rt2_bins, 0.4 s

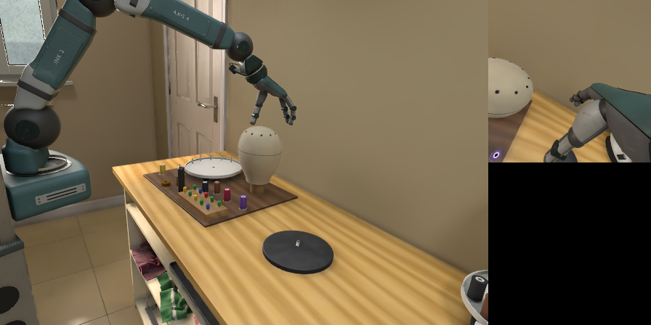R 589 -330 1119, 0 1 -100, 83 -56 0, 96, tips 15 -12 123, 21 106 124, 4 106 125. Camera -233 -867 1308, 75 58 -32, 62 -78 3

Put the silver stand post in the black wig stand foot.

0 121 106 128 128 128 119 0 128 128 128 128 128 128 128 128 128
